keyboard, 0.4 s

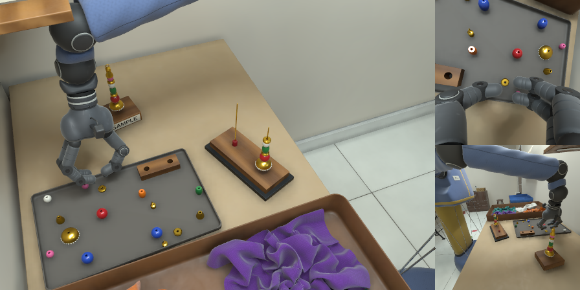R -270 774 585, 5 93 -37, -85 -16 -50, 17, tips 0 -20 159, 15 19 160, -15 19 160. Base. Camera 820, 1 75 66, 100 -1 0

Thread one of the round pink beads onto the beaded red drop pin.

> a33 f1 s4 B 0 0 -0.1
